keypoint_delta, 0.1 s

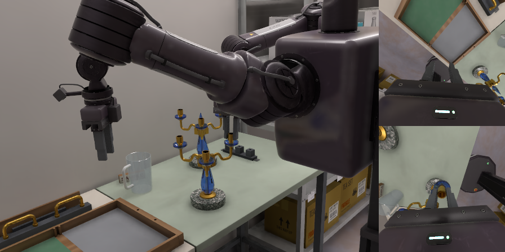R 114 425 1204, -4 100 -3, 83 2 -55, 21. L -216 327 858, 1 100 0, 16 0 99, 35. Base. Camera 638, -2 30 95, 100 6 0

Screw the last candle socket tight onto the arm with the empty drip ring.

R500501500519500509486498495 L501500500499500500499500500 B500500500
